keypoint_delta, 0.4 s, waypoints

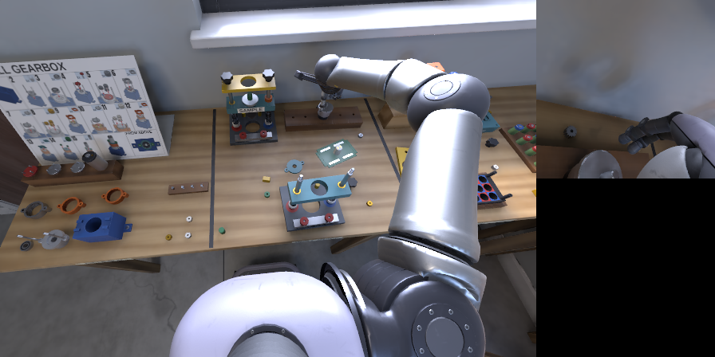R 201 520 559, 0 100 0, 63 0 78, 62, tips 12 3 105, 20 78 106, 5 78 106, -8 34 55. Base. Head -6 63. Camera 615, 0 89 45, 100 0 0

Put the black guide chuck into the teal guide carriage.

R500519500496500496503499504t500496499i500501499m500501499r500500500 B500500500 E500499
